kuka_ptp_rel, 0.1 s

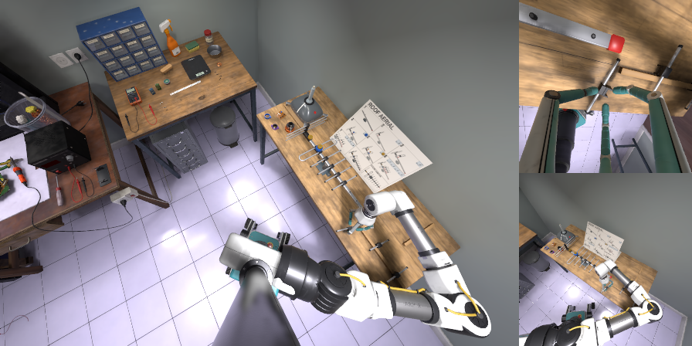R joints 55 83 -65 118 -100 96 0, 315 -399 44, -20 -14 -97, -80 -55 25, 34, tips 0 -23 199, 20 12 200, -20 12 200. Torso joints 335. Base. Camera 68 10 1035, 34 14 -93, 36 -93 -1

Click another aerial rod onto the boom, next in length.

PTP_REL {A1 -0.45, A2 -0.15, A3 -0.27, A4 -0.26, A5 -0.43, A6 -0.61, A7 -0.03}
GRIP(34.3)
